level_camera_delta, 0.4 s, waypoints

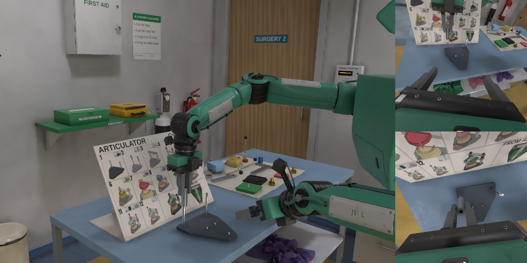R -30 407 1036, 0 100 0, 66 0 76, 19. L 168 385 849, -42 50 76, 88 1 48, 110. Base. Camera 540, 1 21 98, 100 -3 0

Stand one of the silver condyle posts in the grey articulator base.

R500527501500500500481 L500500500 B500500500
